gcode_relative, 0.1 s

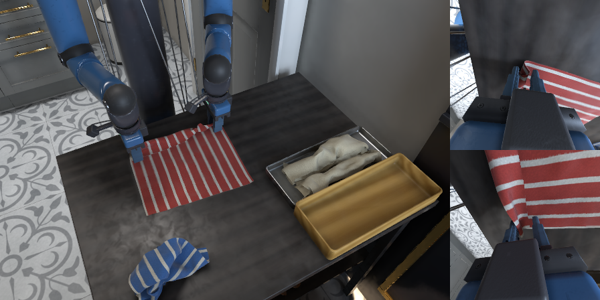R 312 -173 24, -11 0 -99, 99 0 -11, 30. L 312 84 24, -11 0 -99, 99 1 -11, 26. Base. Camera 1011 -235 790, -58 29 -76, 46 89 -1

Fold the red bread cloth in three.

T1 G91 G1 X1.1 Y0.0 Z6.5 A0.0 B-0.8 C0.0 S30.2
T2 G91 G1 X0.2 Y-0.1 Z7.0 A0.0 B-0.8 C-0.5 S25.9
